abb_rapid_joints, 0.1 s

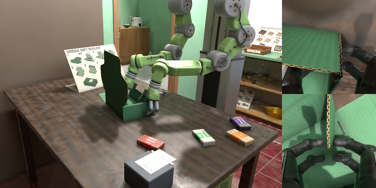R joints -15 -22 48 67 15 -81 156, 528 -111 22, 44 -2 -90, -40 -90 -18, 14, tips 19 -15 131, 18 15 131, -18 15 131, -18 -16 130. L joints -15 -33 61 63 25 -87 -44, 470 92 17, 29 -8 -95, -8 99 -10, 9, tips 18 24 129, 18 0 127, -18 -14 127, -18 19 129. Torso joints 703. Base. Camera 1003 1071 544, -43 -83 -35, -89 45 2
T_ROB_R: MoveAbsJ [-15.2,-22.5,48.1,67.4,14.7,-80.6,155.8], vmax, fine, tool0;
T_ROB_R: g_MoveTo 14.3;
T_ROB_R: Set_thumb [18.8,-15.5,130.6];
T_ROB_R: Set_index [18.4,14.8,131.0];
T_ROB_R: Set_middle [-18.4,14.7,130.6];
T_ROB_R: Set_ring [-18.4,-15.6,130.2];
T_ROB_L: MoveAbsJ [-15.4,-32.8,61.2,62.7,25.3,-87.2,-43.9], vmax, fine, tool0;
T_ROB_L: g_MoveTo 8.7;
T_ROB_L: Set_thumb [18.3,24.4,128.5];
T_ROB_L: Set_index [18.4,-0.3,127.3];
T_ROB_L: Set_middle [-18.4,-14.1,127.0];
T_ROB_L: Set_ring [-18.4,18.6,129.4];
Set_torso [703.3];
Set_base [0.0,0.0,0.0];

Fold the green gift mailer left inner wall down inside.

T_ROB_R: MoveAbsJ [-14.6,-23.4,53.1,68.2,23.1,-92.4,141.1], vmax, fine, tool0;
T_ROB_R: g_MoveTo 13.4;
T_ROB_R: Set_thumb [18.8,-15.6,130.6];
T_ROB_R: Set_index [18.4,13.8,130.7];
T_ROB_R: Set_middle [-18.4,14.4,131.4];
T_ROB_R: Set_ring [-18.4,-16.1,130.3];
T_ROB_L: MoveAbsJ [-15.6,-32.9,61.2,62.8,25.1,-87.2,-43.8], vmax, fine, tool0;
T_ROB_L: g_MoveTo 5.7;
T_ROB_L: Set_thumb [18.3,23.9,128.8];
T_ROB_L: Set_index [18.4,2.5,125.3];
T_ROB_L: Set_middle [-18.4,-14.2,126.9];
T_ROB_L: Set_ring [-18.4,14.4,127.3];
Set_base [0.0,-0.1,0.0];
